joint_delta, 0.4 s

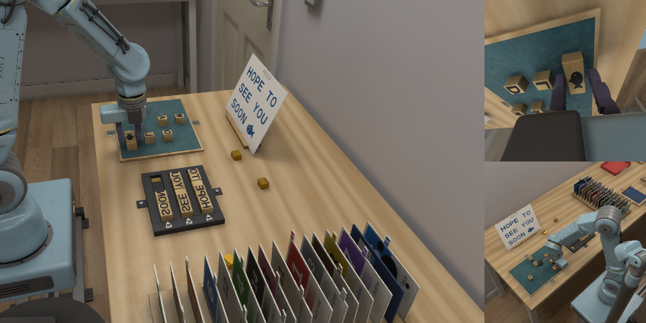R joints -14 11 14 132 -16 44 110, 364 155 24, 1 0 -100, -100 -1 -1, 32. Torso joints 373. Camera 302 -829 632, 27 77 -58, 95 -30 5

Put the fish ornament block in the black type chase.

R500497500499500504498487
